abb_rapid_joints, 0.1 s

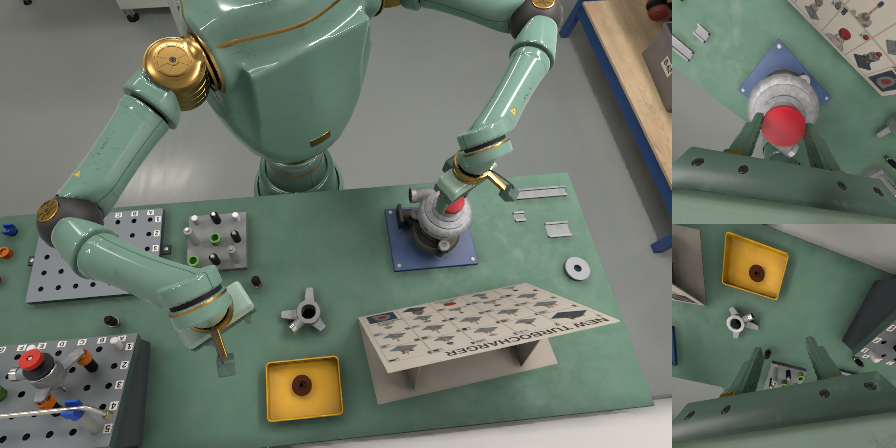R joints 78 66 -58 99 135 -136 81, 460 -403 256, 0 0 -100, 0 -100 0, 58. L joints 102 29 -98 96 126 -101 99, 482 114 205, -1 0 -100, 1 -100 0, 55. Torso joints 357. Base. Camera 683 -344 1014, -33 25 -91, 58 81 1
T_ROB_R: MoveAbsJ [77.7,65.8,-57.5,98.8,135.5,-135.6,81.0], vmax, fine, tool0;
T_ROB_R: g_MoveTo 57.9;
T_ROB_L: MoveAbsJ [101.9,28.6,-98.5,96.3,126.3,-101.3,99.2], vmax, fine, tool0;
T_ROB_L: g_MoveTo 55.4;
Set_torso [357.0];
Set_base [0.0,0.0,0.0];

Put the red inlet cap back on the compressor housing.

T_ROB_R: MoveAbsJ [77.7,65.8,-57.5,98.9,135.5,-135.6,81.0], vmax, fine, tool0;
T_ROB_L: MoveAbsJ [102.2,28.5,-98.5,96.2,126.7,-101.6,99.3], vmax, fine, tool0;
T_ROB_L: g_MoveTo 43.1;
Set_base [0.1,0.0,0.0];
